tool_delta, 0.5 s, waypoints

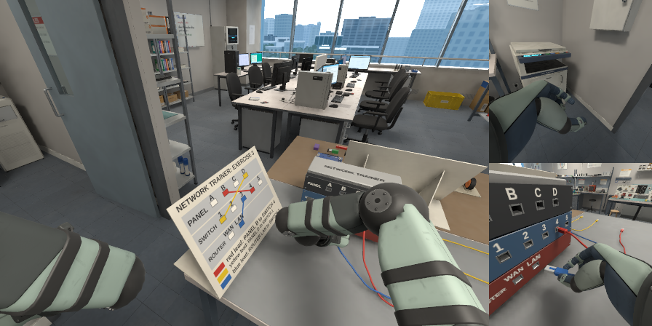R 291 550 472, 20 69 69, 95 2 -30, 2, tips 14 29 104, 15 50 105, 5 37 52, -8 36 47. L -410 412 211, -58 61 54, 68 1 73, 19, tips 13 -17 104, 13 -61 105, 6 -37 62, -8 -34 56. Base. Camera 1516, 0 52 85, 100 0 0

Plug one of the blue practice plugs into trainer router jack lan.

R500496530483498516498t503516494i501484494m500500500r500500500 L500500500500500500501t500500500i500500500m500500500r500500501 B500500500
